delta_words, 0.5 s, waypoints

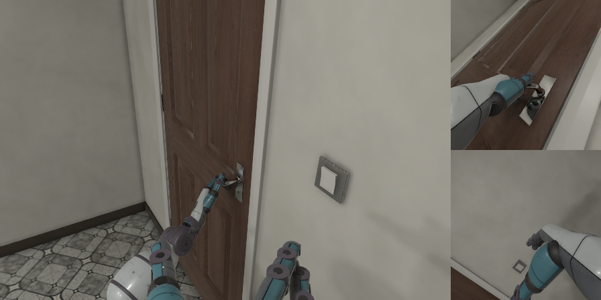R 7 282 261, 10 10 99, 99 -4 -9, 119, tips 21 -14 152, 30 130 154, 6 130 155. L 49 737 959, 94 10 34, 25 47 -84, 0, tips 83 -118 99, 33 -101 129, 7 -105 138. Camera 1685, 1 49 87, 100 -3 0

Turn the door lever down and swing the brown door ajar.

R right 0 L right 5 near 7 tipnear 5 tipright 3i500500500m499502500
